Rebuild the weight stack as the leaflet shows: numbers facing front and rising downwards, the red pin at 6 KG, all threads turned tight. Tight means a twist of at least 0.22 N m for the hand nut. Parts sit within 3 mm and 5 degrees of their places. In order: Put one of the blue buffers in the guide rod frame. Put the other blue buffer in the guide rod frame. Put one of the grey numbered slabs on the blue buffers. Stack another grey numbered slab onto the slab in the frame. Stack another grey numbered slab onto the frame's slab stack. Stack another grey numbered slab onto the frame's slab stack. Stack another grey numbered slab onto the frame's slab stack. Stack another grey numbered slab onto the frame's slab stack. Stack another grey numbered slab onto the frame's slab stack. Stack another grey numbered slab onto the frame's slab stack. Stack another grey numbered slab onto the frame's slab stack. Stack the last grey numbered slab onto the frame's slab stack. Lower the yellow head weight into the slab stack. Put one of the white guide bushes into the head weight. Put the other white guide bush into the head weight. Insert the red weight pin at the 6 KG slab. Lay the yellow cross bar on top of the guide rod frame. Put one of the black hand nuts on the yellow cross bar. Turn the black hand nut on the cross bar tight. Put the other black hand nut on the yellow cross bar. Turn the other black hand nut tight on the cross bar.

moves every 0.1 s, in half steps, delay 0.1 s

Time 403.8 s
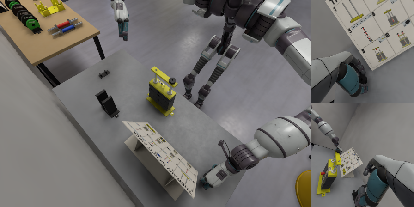C560 R464622419504595469512469406027t524526634i525591635m509555593e474612566 L576713260500600500571500571030t521469653i534418655m509420655e686612330

Li500505500
Li500505500
Li500505500
Lt500495499i500501499m500502499
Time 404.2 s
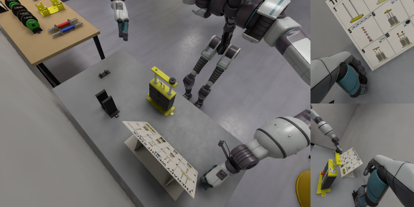C560 R464622419504595469512469406027t524526634i525591635m509555593e474612566 L576713260499600500571500571030t521471653i534423655m509419655e686612330

Lt501489498i499503498m500504498
Lt501485497i499505498m500507498
L500498500t501486497i499507498
L500478500
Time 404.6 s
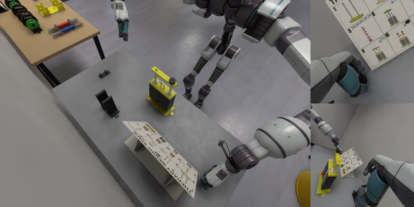C560 R464622419504595469512469406027t524526634i525591635m509555593e474612566 L576713260500600500571500571026t521468653i534423654m509420654e686612330

L500454500m499507497
L500444500
L501452502
L500472500
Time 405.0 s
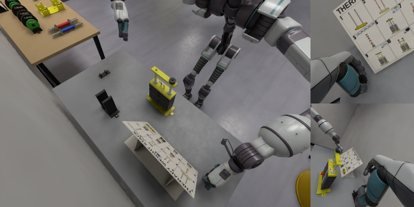C560 R465622418504595469512469406027t524526634i525591635m509555593e474612566 L577704260500600500571500571025t521468653i534423654m508421654e689610330

hold
hold
hold
L494474510500508500500e504486501
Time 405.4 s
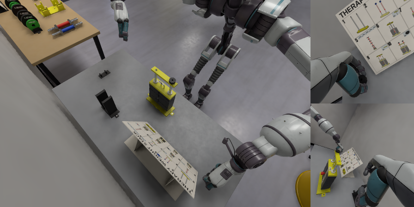C560 R464622418504595469512469406027t524526634i525591635m509555593e474612566 L577702260500600500571500571025t521468653i534424654m508421654e690609331

L488444522500516500500e511476503
L476420540500522500500e514470504
L466410557500524500500
L460408572500524500500
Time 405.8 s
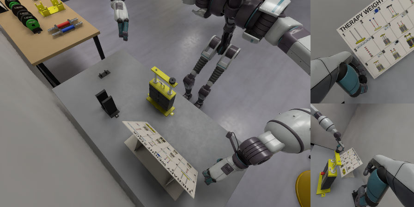C560 R465622418504595469512469406027t524526634i525591635m509555593e474612566 L573689266500600500579501561025t521468653i534424654m508421654e692605331

L455410577502524499500
L452414582502524499500e496468501
L451418584502524499500e489466499
L450420587502524499500e485470500
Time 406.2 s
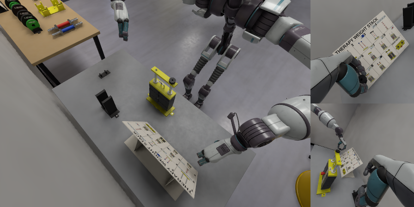C560 R464622418504595469512469406027t524526634i525591635m509555593e474612566 L564670283500600499588501547025t521468653i534424654m508421654e694599332

L449424591502524499500e483474499
L445426594502524499500e474474497
L445428594502524499500e468470497
L444436597502522499500e462470496
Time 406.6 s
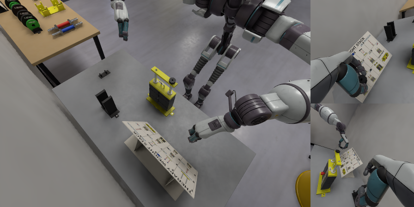C560 R465622418504595469512469406027t524526634i525591635m509555593e474612566 L553654302500600499595501530025t521468653i534424654m508421654e690593332

L442436597502522499500e455470496
L443442599502524499500e453472496
L443444599502524499500e451472497
L442450604502524499500e443474497
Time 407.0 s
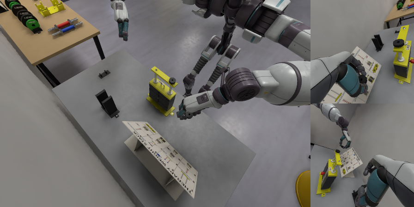C560 R464622418504595469512469406027t524526634i525591635m509555593e474612566 L541641323500600499599500514025t521468653i534424654m508421654e682586331

L440452604502526499500e437472499
L440458604502526499500e436470501
L440464606502526501500e430474503
L439470609501526502500e428480504
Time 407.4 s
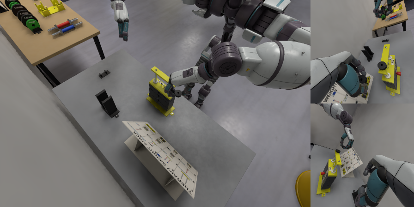C560 R464622418504595469512469406027t524526634i525591635m509555593e474612566 L528631346500600500600500495025t521468653i534424654m508421654e668580331

L437476609500528500500e421482506
L437486609502530499500e413488508
L437496609502530501500e413494510
L441510602502532501500e415508509
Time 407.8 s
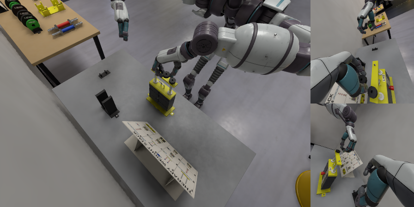C560 R464622419504595469512469406027t524526634i525591635m509555593e474612566 L514627369500600500596500474025t521468653i534424654m508421654e651575332

L450524589500532500500e419520508
L465534562500528500500e441528504
L481536535502522501500e465526501
L495526512502512501500e487522497
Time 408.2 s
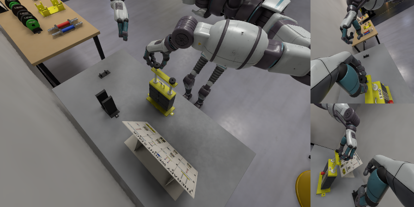C560 R464622419504595469512469406027t524526634i525591635m509555593e474612566 L505632386500600499588499453025t521468653i534424654m508421654e634578334

hold
hold
hold
hold
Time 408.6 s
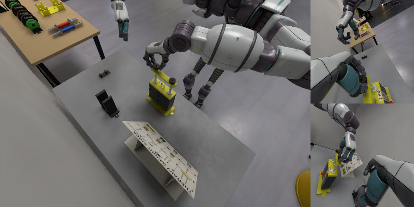C560 R465622418504595469512469406027t524526634i525591635m509555593e474612566 L505634387500600500587500450025t521468653i534424654m508421654e632581334

L498500501
hold
hold
hold
hold
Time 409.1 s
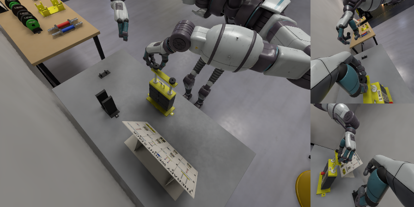C560 R464622418504595469512469406027t524526634i525591635m509555593e474612566 L504634387500600500587500450025t521468653i534424654m508421654e632581334

L502508499
L504514499
L502516499
L499512498500504500500
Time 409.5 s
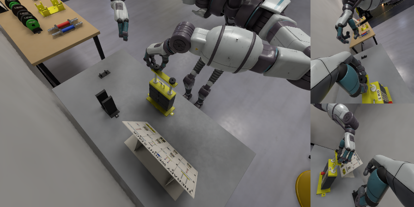C560 R464622418504595469512469406027t524526634i525591635m509555593e474612566 L505636387500600500587500450025t521468653i534424654m508421654e633582334

L502508499500532500500
L504502499500560500500e466548499
L501504498501578498500
L501504498501588498500e425554515
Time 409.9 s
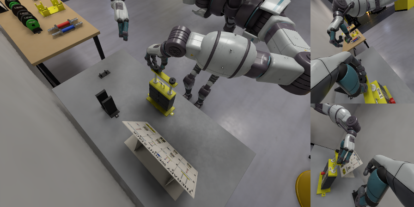C560 R464622419504595469512469406027t524526634i525591635m509555593e474612566 L505637387499600500569500427025t521467653i534424654m508420654e629588333

L502500499502584499500
L500492500499550498500
L500488500e480490510
L502488499
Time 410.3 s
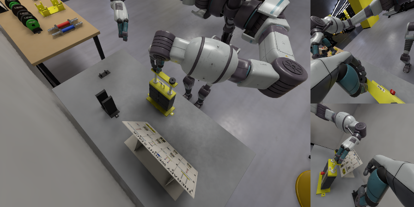C560 R464622418504595469512469406027t524526634i525591635m509555593e474613566 L505637386500600500528500404025t522467653i534424654m508420654e617597336

L502488499500500500500
hold
hold
L500498500
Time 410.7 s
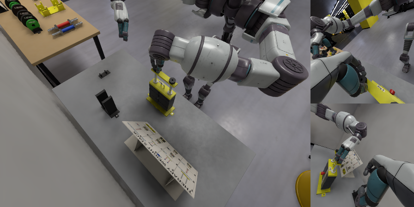C560 R464622418504595469512469406027t524526634i525591635m509555593e474612566 L505636386500600500528500404025t522467653i534423654m508420654e616596337

L500504500t499491498i499505499m501506498
L500504500t500497500i500502500m500502500
Lt500501500i500499500m500499500
hold
Li500498500m500499500
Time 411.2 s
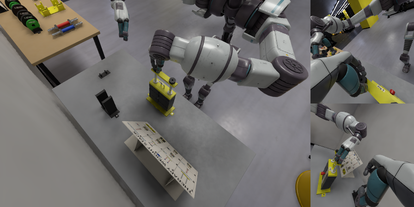C560 R465622419504595469512469406027t524526634i525591635m509555593e474612566 L505636387500600500528500404026t522468653i534423655m508420655e616596337

Lt500501500m500499500
Lt500503500i500497500m500497500
Lt500507500i500491500m500492500
Lt500509500i500487500m500489500
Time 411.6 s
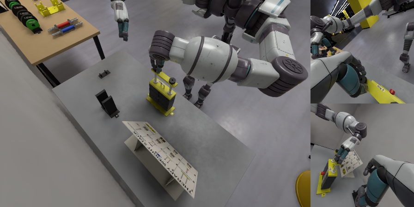C560 R464622418504595469512469406027t524526634i525591635m509555593e474612566 L505637386500600500528500404030t522470653i534421655m508418654e616596337

Lt499511500i500486500m500489500
Lt499507500i499491500
Lt500502500
Lt500499500
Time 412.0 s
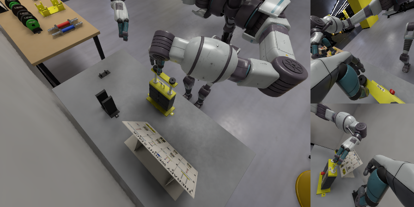C560 R464622418504595469512469406027t524526634i525591635m509555593e474612566 L505637386500600500528500404055t521481653i534405655m509405654e616596337

Li500499500
L500500500500494500500
L500500500498460501500e536482488
L500500500498422501500e571460480
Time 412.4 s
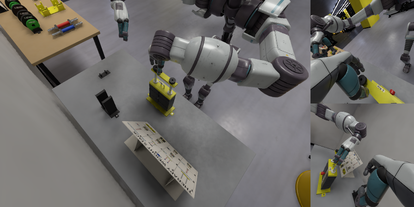C560 R464622418504595469512469406027t524526634i525591635m509555593e474612566 L505637387500600500533500406055t521480653i533404655m509404654e616596336

L502498501501412502500
L502494501501418502500e562440493
L501502502501422502500
L496500501499426502500e540426508
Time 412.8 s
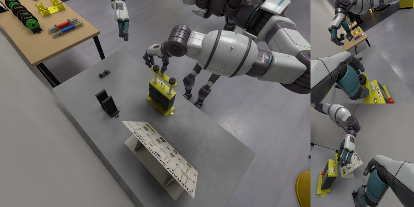C560 R465622418504595469512469406027t524526634i525591635m509555593e474612566 L505637386501600500582499442055t521480653i534404655m509404654e629586334

L497500503499432502500
L498498501499434502500e512422521
L500500500499432502500
L500496500499432502500e489458520
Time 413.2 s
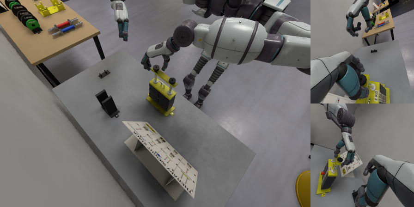C560 R464622418504595469512469406027t524526634i525591635m509555593e474612566 L505637387501600500599499490055t521480653i534404655m509404654e634571337

L496498499498438501500e476504505
L483500492498460501500e472532495
L473498485e476526496
L477500471e489518497
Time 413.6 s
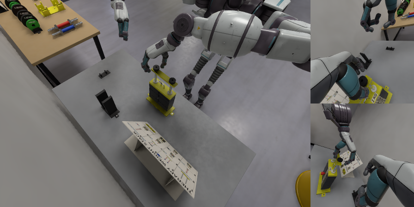C560 R464622419504595469512469406027t524526634i525591635m509555593e474612566 L503637386500600501597500526055t521480653i534404655m509404654e631569338

L481496462e498506499
L473500464t499495500
L460500476t499493500
L452504501t501492500
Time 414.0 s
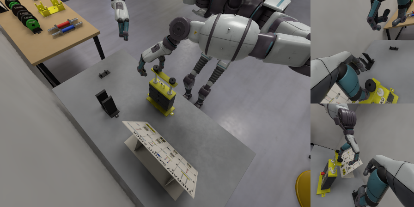C560 R465621418504595469512469406027t524526634i525591635m509555593e474612566 L498636379500600500597500526061t519486653i534404655m509404654e629571338

L455502523t503491500
L472500541t506492500e465490516
L496500551t509497500e477484515
L522500548t508503501
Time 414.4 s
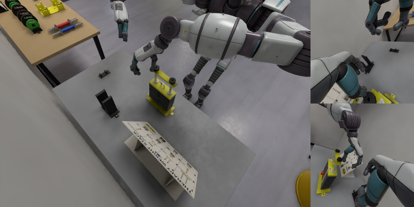C560 R464622418504595470512469406027t524526634i525591635m509555593e474612566 L490637383501600500597499526047t518472652i534404655m509404654e621572340

L540502532t506507501
L548502507t502510501
L546504485t498511501
L532504466t495510501e540500487
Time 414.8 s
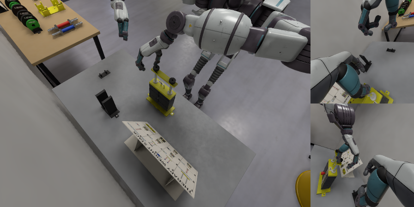C560 R464622419504595469512469406027t524526634i525591635m509555593e474612566 L497636389500600500597500526051t529476653i534404655m509404654e623570340

L516502452t493507500
L491500453t492501500
L471502463t493497500
L456502483t496495500
